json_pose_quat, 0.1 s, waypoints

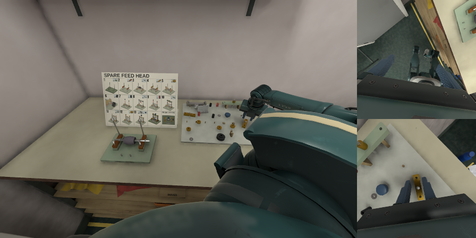R 219 -711 893, 10 -40 -91, -97 -25 0, 30. L 305 178 1164, 0 0 -100, 0 -100 0, 110. Base. Head -42 40. Camera 92 -57 1327, 57 -51 -64, -67 -74 0
{"right": {"position": [0.219, -0.711, 0.893], "rotation": [0.129, 0.772, -0.599, 0.168], "gripper": 0.030}, "left": {"position": [0.305, 0.178, 1.164], "rotation": [0.001, 1.000, 0.001, 0.000], "gripper": 0.110}, "base": [0.000, 0.000, 0.000], "head": [-0.735, 0.697]}

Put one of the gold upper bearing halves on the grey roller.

{"right": {"position": [0.221, -0.715, 0.888], "rotation": [0.127, 0.773, -0.597, 0.169]}, "left": {"position": [0.305, 0.177, 1.165]}, "base": [0.000, 0.000, -0.001], "head": [-0.732, 0.698]}
